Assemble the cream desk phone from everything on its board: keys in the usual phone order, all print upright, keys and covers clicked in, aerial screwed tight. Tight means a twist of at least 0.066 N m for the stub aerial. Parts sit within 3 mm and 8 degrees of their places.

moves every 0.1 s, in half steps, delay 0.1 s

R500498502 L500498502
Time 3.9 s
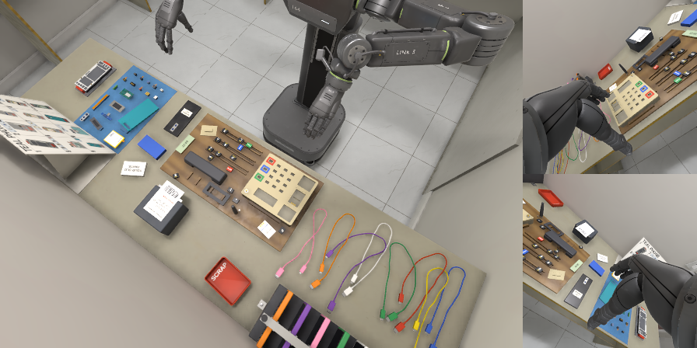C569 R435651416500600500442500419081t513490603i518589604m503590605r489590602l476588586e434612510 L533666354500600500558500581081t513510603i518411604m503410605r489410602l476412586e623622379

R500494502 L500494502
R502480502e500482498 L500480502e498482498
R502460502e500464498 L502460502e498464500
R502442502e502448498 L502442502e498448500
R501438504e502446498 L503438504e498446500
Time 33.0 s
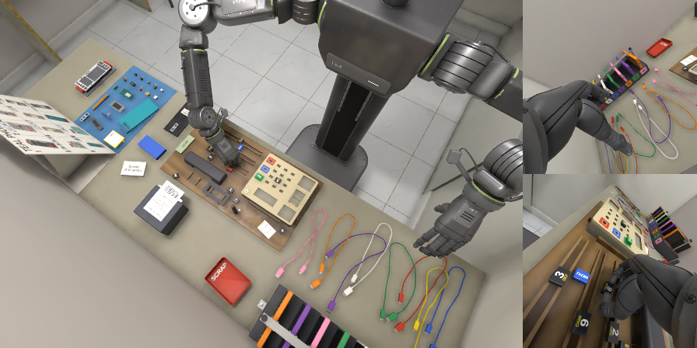C569 R467724351500600500569501427009t514523590i515553591m506537561r492534554l482533549e451639428 L586650275500600500559500581081t513510603i518411604m503410605r489410602l476412586e670626313

R504470501500498500500m500500497r500500498l501500498e498484500
R510456498500496500500t500504498i500495498r500500498e497472505
R534446487500492500500m500500497r500500498l500500498
R564440475500488500500
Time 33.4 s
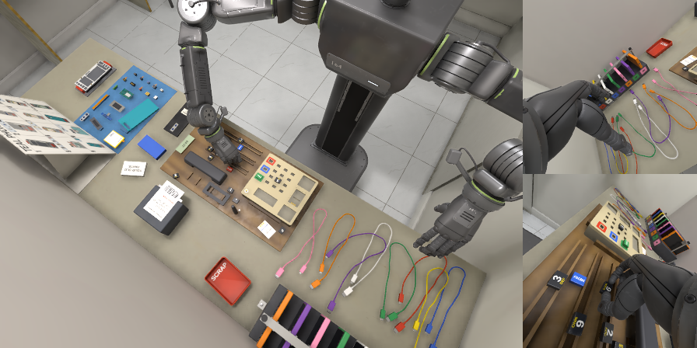C569 R468720351500600500569500428009t515524591i515553592m506537557r492534552l482533546e451637428 L586650275500600500559500581081t513510603i518411604m503410605r489410602l476412586e670626313

R600448461500484500500t500504498i501495498r500500498
R625460452500482500500e503472426
R634478448500480500500e509476404
R632488448500482498500m500501499r500501499l500501499e515482395
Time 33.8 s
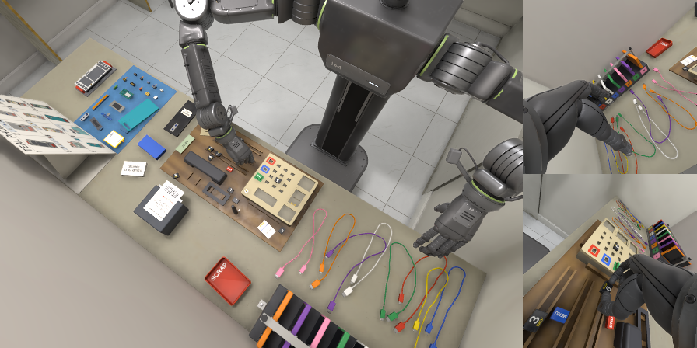C569 R481711345499600500575501434009t515524591i515553592m506537555r492534550l482533545e451632422 L586650275500600500559500581081t513510603i518411604m503410605r489410602l476412586e670626313

R612496457500484498500e518490407
R587502468500488498500e519496425
R558508482498492500500
R533512491498494500500r500501499
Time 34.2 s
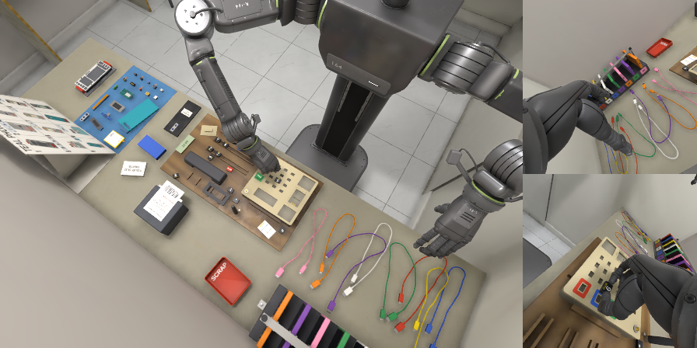C569 R500710337499600501581501441009t515524591i515553592m506538554r492535549l482534544e453629406 L586650275500600500559500581081t513510603i518411604m503410605r489410602l476412586e670626313

R516508497
hold
hold
hold
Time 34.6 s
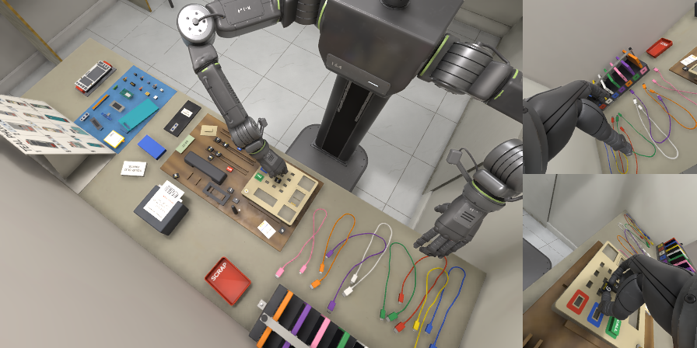C569 R505712335499600500582501443009t515524591i515553592m506538554r492535548l482534544e454629402 L586650275500600500559500581081t513510603i518411604m503410605r489410602l476412586e670626313

R500510502500498498500
R500518502499494496500
R500520502
R498516502
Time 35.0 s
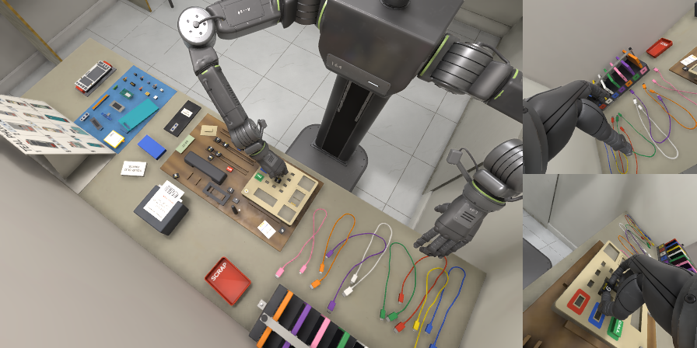C569 R505713335500600500583500444009t515524591i515553592m506538554r492535548l482534544e454631402 L586650275500600500559500581081t513510603i518411604m503410605r489410602l476412586e670626313

R498510502
R500506502t500503499i501496499
Rt500501500i500499500
Rt500499500i500501500
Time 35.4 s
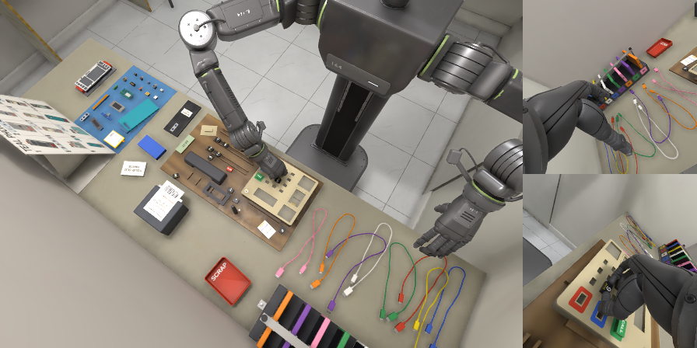C569 R505715335501600500584499445009t515523591i515553592m506538554r492535548l482534544e454634402 L586650275500600500559500581081t513510603i518411604m503410605r489410602l476412586e670626313

Rt500499500i500502500
Rt500498499i500503500
R500500502t500497500i500504500
Ri499504500m500499503r500499502l500499502
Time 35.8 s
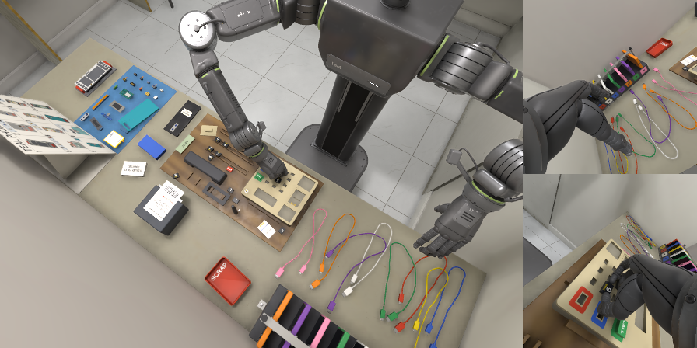C569 R505716335501600500584499445012t515522591i515555592m506538554r492535548l482534544e455634402 L586650275500600500559500581081t513510603i518411604m503410605r489410602l476412586e670626313

Rm500499505r500499504l500499503
Rm500499506r500499503
R500492502m500500505
R499484504t500501500r500500502l500500501
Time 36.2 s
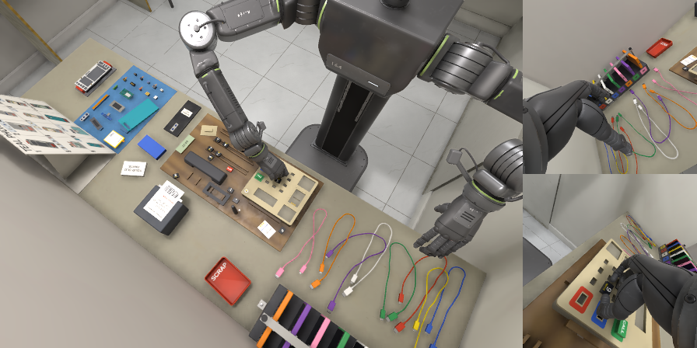C569 R505716335501600500584499445015t514520591i514558592m506536560r492534551l482533547e455634402 L586650275500600500559500581081t513510603i518411604m503410605r489410602l476412586e670626313

R491478508500506500500l500500501
R479478517500516500500m500500501l500500501
R455482530500540502500r500500503l501499503e483476555
R432490547500564502500e478488592 Le498496498
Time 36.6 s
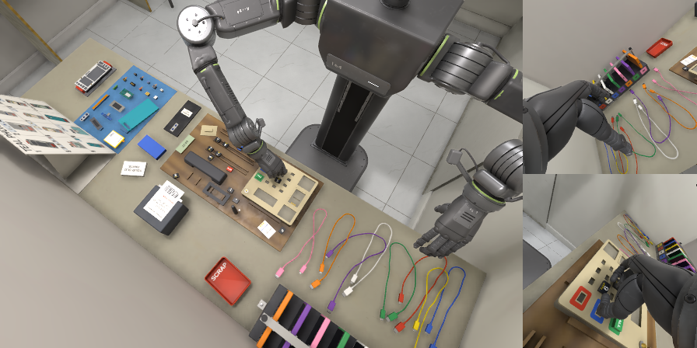C569 R503713336501600500581499441014t515521591i514558592m506537562r492534553l482533548e454632404 L586650275500600500559500581081t513510603i518411604m503410605r489410602l476412586e670626313

R412494559500586500500l500500501e480516633
R400498570500602498500e486530652
R391498573498612498500
R387498574498616500500l500500501
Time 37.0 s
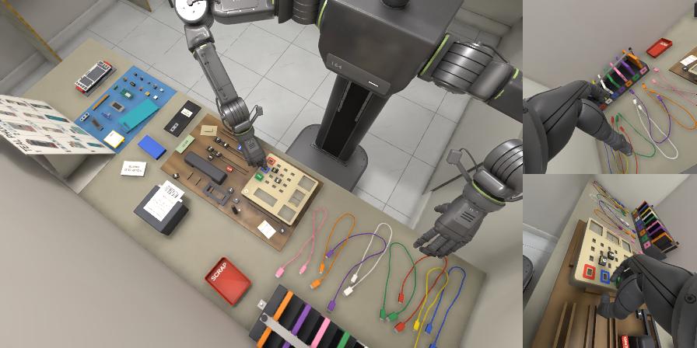C569 R491712344500600501551500414014t515521591i514558592m506537562r492534556l482533550e451632423 L586650275500600500559500581081t513510603i518411604m503410605r489410602l476412586e670626313

R384498573498616502500
R386498570500614502500
R401502563498600502500
R417506552498584502500
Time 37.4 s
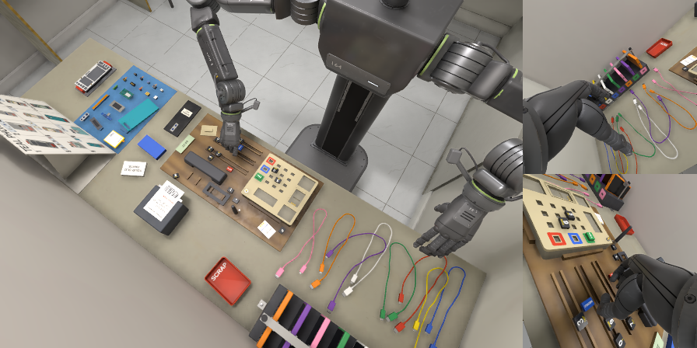C569 R470712358501600500480500402014t515521591i514558592m506537562r492534556l482533550e453637445 L586650275500600500559500581081t513510603i518411604m503410605r489410602l476412586e670626313

R442512536500562502500
R462514524500544502500
R482512512500524500500
hold
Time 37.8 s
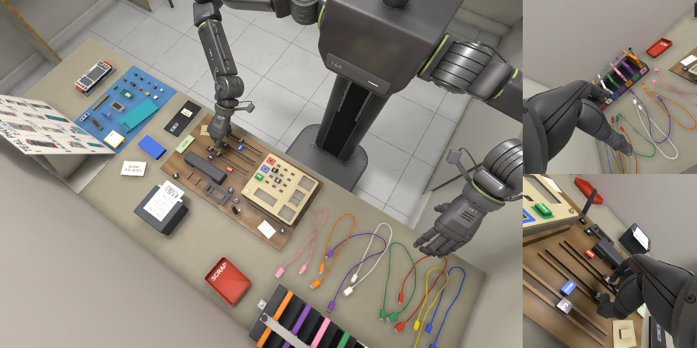C569 R460714364500600499447499415014t515521591i514558592m506537562r492534556l482533550e455638451 L586650275500600500559500581081t513510603i518411604m503410605r489410602l476412586e670626313

hold
hold
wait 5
R502516502
R504534501502500502500e495510476
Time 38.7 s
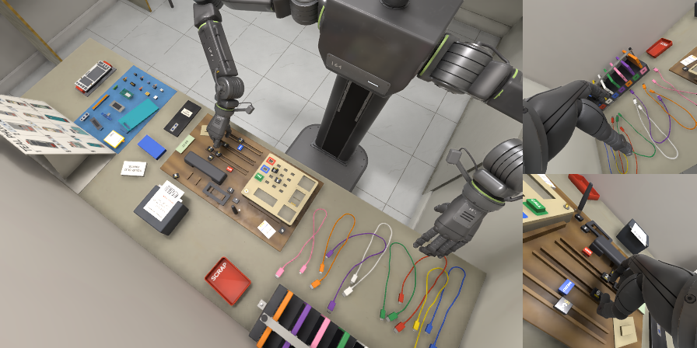C569 R460714364500600499445499416014t515521591i514558592m506537562r492534556l482533550e455639451 L586650275500600500559500581081t513510603i518411604m503410605r489410602l476412586e670626313

R504542501e493508477
R502540502
R500528502500500500500
R500520502t500503500i500497500
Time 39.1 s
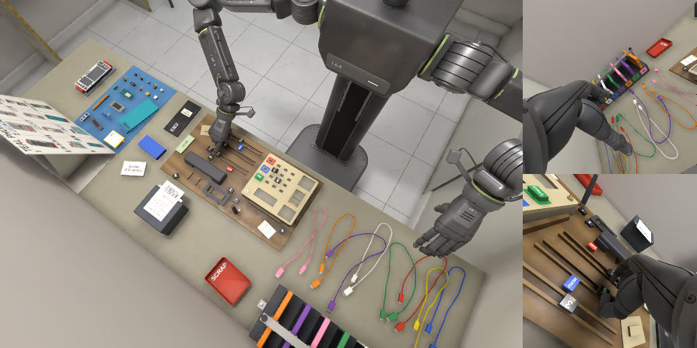C569 R460720364500600500445500416014t515521591i514558592m506537562r492534556l482533550e454640448 L586650275500600500559500581081t513510603i518411604m503410605r489410602l476412586e670626313

R500510502t500505500i501495500
Ri501495500
Ri501495500
Ri500495500
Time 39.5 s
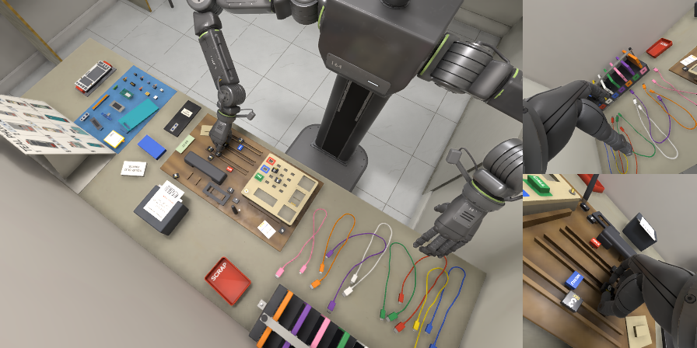C569 R460723364500600500445500416008t515525591i515554592m506537562r492534556l482533550e454641447 L586650275500600500559500581081t513510603i518411604m503410605r489410602l476412586e670626313

Rt500501500i500495500
Rt500498499i500499499
Rt500502498i500498498m500500499r500500498l501500498
R500498502i501497498m500500497
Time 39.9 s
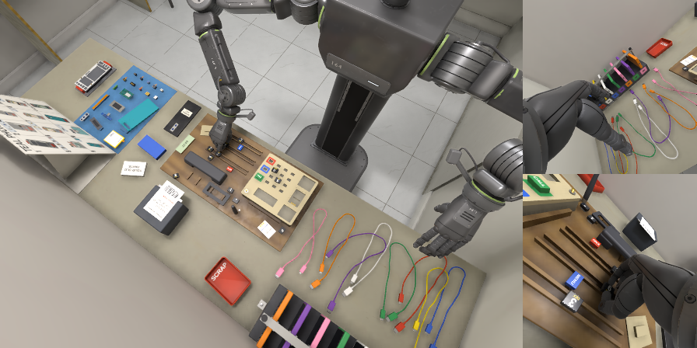C569 R460723364500600500445500416006t514525591i515550592m506537562r492534556l482533550e454641447 L586650275500600500559500581081t513510603i518411604m503410605r489410602l476412586e670626313

R500492502t501504498r500500497
R502484502i501496499m500500497l500500498
R504472499t500504499m500500497r500500498
R509460494r499500498l500500498
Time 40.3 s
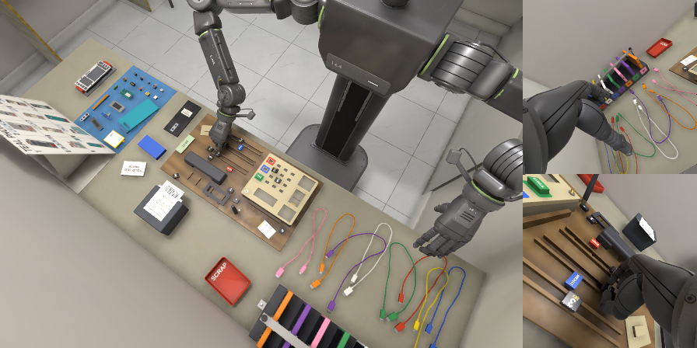C569 R460722364500600500445500416005t515526590i516550591m506537559r492534553l482533548e454641447 L586650275500600500559500581081t513510603i518411604m503410605r489410602l476412586e670626313

R528448478i500496498m500500497r499500498l500500498
R555444458500502500500t500505499i500495498r500500498
R583450436
R604464419500502500500t501505498m500501499r500501498l500501499e485520385
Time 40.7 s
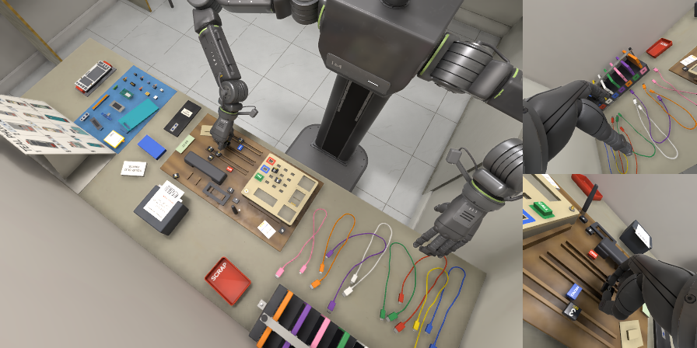C569 R464714361500600500445500416005t514526590i515550592m506537556r492534551l482533546e454639446 L586650275500600500559500581081t513510603i518411604m503410605r489410602l476412586e670626313

R618480408500502500500e492528353
R621488404e504532340
R620494406e518532339
R611496416e529516345
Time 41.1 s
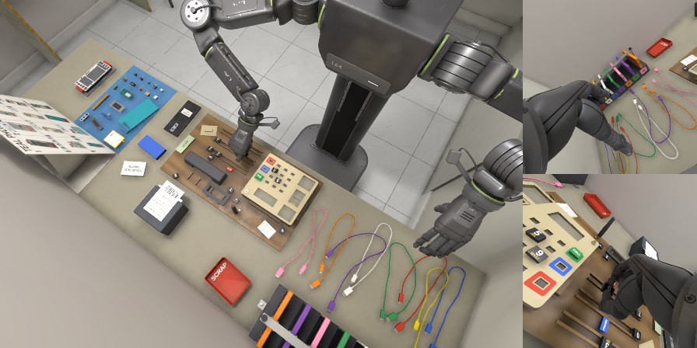C569 R481710346500600500444500417005t515526591i515550592m506538554r492535549l482534545e452644425 L586650275500600500559500581081t513510603i518411604m503410605r489410602l476412586e670626313

R594500432500502500500e533498363
R573502448e530484390
R546508466e525484423
R525512481e517488454
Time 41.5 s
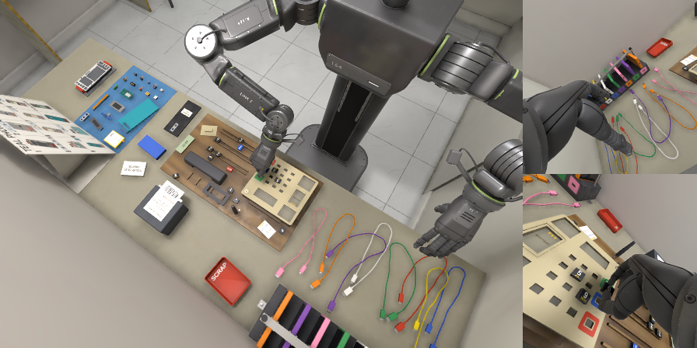C569 R496710334499600501443500418005t515526591i515550592m506538554r492535549l482534545e456645401 L586650275500600500559500581081t513510603i518411604m503410605r489410602l476412586e670626313

R511510492e509492476
hold
hold
hold
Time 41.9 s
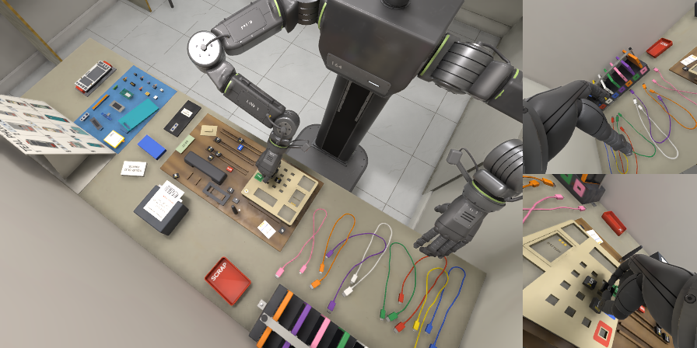C569 R501712330499600501443500418005t515526591i515550592m506538554r492535549l482534545e458643395 L586650275500600500559500581081t513510603i518411604m503410605r489410602l476412586e670626313

R500508502498496498500
R500516502498494498500
R498520502
R498518502
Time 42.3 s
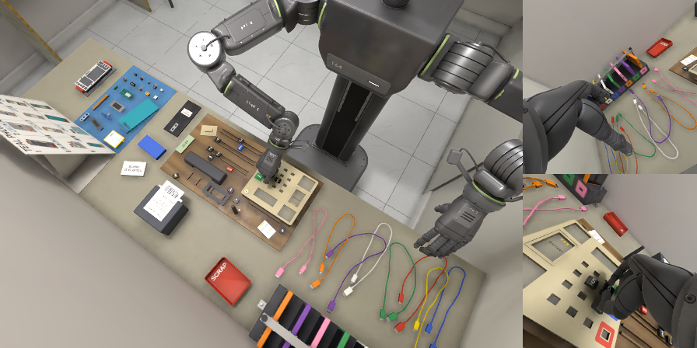C569 R501713330500600500445500417005t515526591i515550592m506538554r492535549l482534545e458644395 L586650275500600500559500581081t513510603i518411604m503410605r489410602l476412586e670626313

R498512502
R500508502t500503499i501496498l500501499
Rt500501500i500498499l500500499
Rt500499501i500500499l500500501
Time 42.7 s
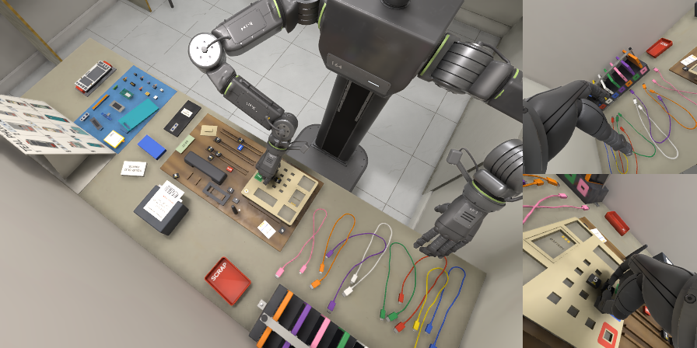C569 R501715330500600500445500416005t515526590i515550592m506538554r492535549l482534545e459645395 L586650275500600500559500581081t513510603i518411604m503410605r489410602l476412586e670626313

Rt500498501i500501500l500499501
Rt500496501i500502500
Rt500495501i500502500
Rt500493502i500503500
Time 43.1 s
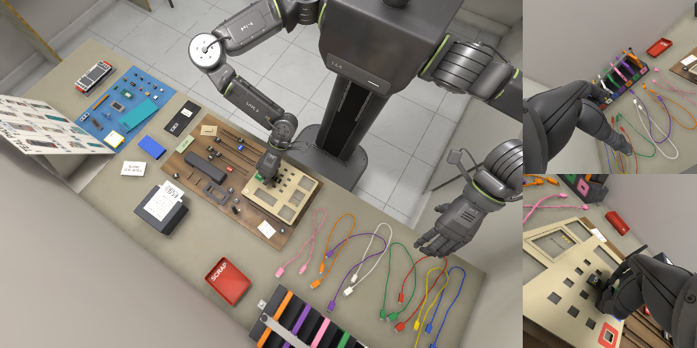C569 R501715330500600500445500416007t515526589i515552592m506538554r492535549l481534545e459645395 L586650275500600500559500581081t513510603i518411604m503410605r489410602l476412586e670626313

Rt500493502
Rt500493502
R501496504t500493503
R499490506t500491503i499504500m500499502r500500502l501500501
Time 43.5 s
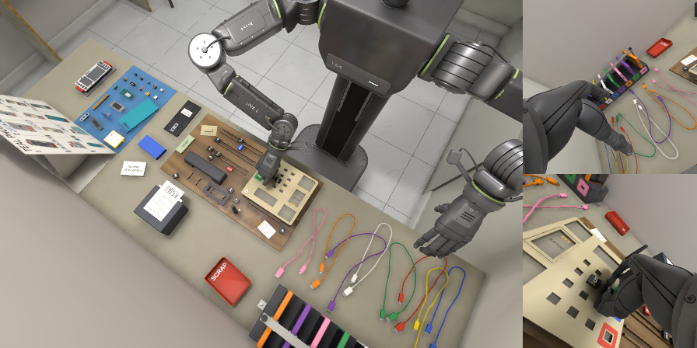C569 R501715330500600500445500416011t514523589i515555592m506538554r492535549l481534545e459645395 L586650275500600500559500581081t513510603i518411604m503410605r489410602l476412586e670626313

R493484507500504500500t500491502i499503499m500499504r500499504l501499502e496484501
R482480512500512500500t500492502m500500505r500500503l501499502e494472501
R461482518500532500500t500501500m500500505r500500503l501499502e492458500
R438486527500552500500t500506499e496446493
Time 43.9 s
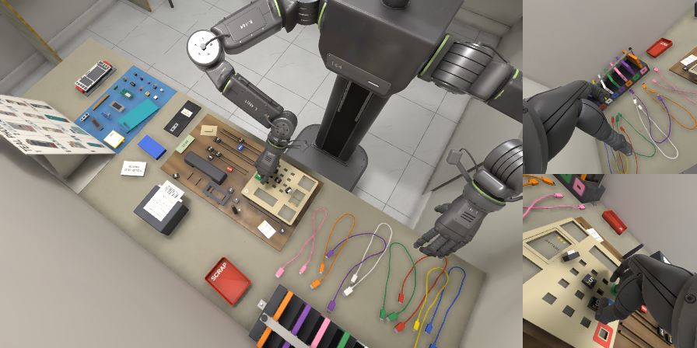C569 R499713331500600500442500419021t514514592i514558592m506537559r492534552l482533547e458643396 L586650275500600500559500581081t513510603i518411604m503410605r489410602l476412586e670626313

R413494536500576500500m500500502r500500502l500500502e498432488
R396496542500592502500r500500502e502422481
R385498546500602502500m500500501e510418478
R381496549500606502500t500501500l500500501e510424482
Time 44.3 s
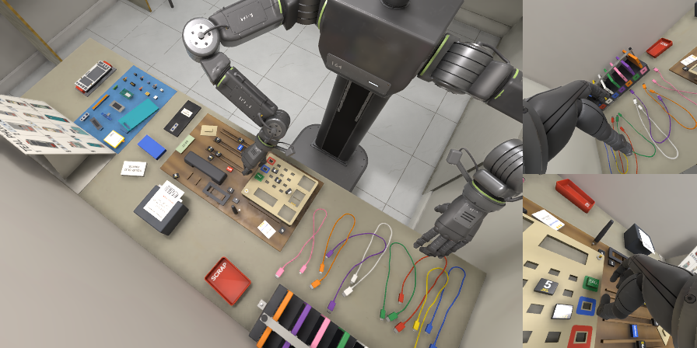C569 R486712336501600500414501450015t514520590i514558591m506537562r492534554l482532549e457633395 L586650275500600500559500581081t513510603i518411604m503410605r489410602l476412586e670626313

R380498551500608502500r500499501e511432485
R380496551500610502500e509448492
R379498549500608502500e509462492
R385498546500604502500e502478502
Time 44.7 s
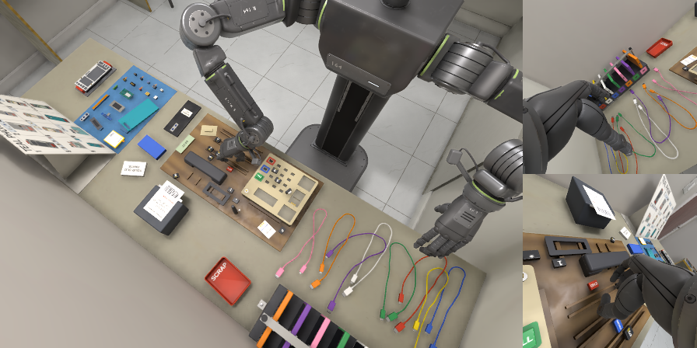C569 R466712345500600499400500508014t514521590i514558591m506537562r492534556l482532550e459622393 L586650275500600500559500581081t513510603i518411604m503410605r489410602l476412586e670626313

R402502540500590502500e497498507
R421508535500574502500e496514503
R446514525500554500500
R467518517500538500500
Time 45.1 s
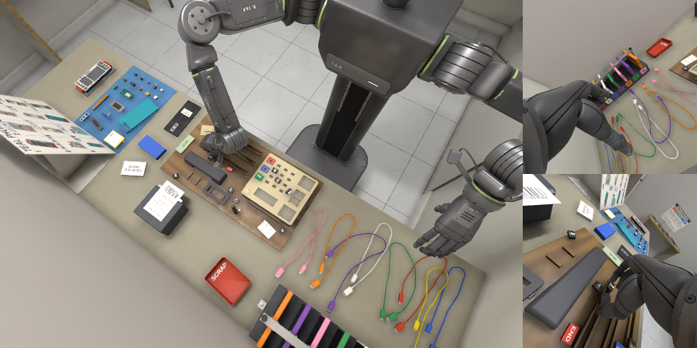C569 R452713351500600499414500552014t514521590i514558591m506537562r492534556l482532550e458620394 L586650275500600500559500581081t513510603i518411604m503410605r489410602l476412586e670626313

R484514509500522500500
hold
hold
hold
